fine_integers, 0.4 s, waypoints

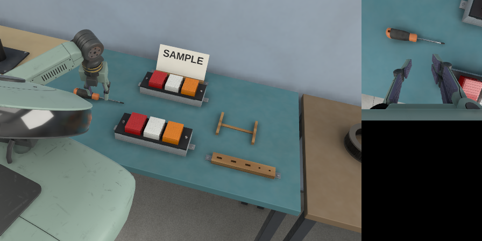R 666 253 105, 23 12 -96, 42 -91 -1, 48. Base. Camera -64 -344 894, 67 25 -70, 43 -90 10
66587,25319,10508,-29734,-6562,-3970,4808,0,0,0

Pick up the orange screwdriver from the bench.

67876,30252,10441,-30406,2485,-3640,4809,16,-5,0
